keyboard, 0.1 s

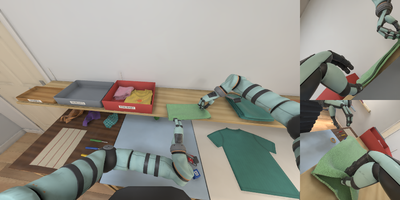R 319 434 430, -6 100 1, -100 -6 -1, 1, tips 13 29 105, 18 42 106, 7 43 105. L 135 443 312, 4 48 88, -2 88 -48, 36, tips 13 -15 104, 18 -64 105, 4 -64 105. Base. Head 0 40. Camera 793, 0 65 76, 100 0 0

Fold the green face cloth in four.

R> d1 r1 z30 thumb 0 -16 0 index 0 16 -1 middle 0 12 0 L> x1
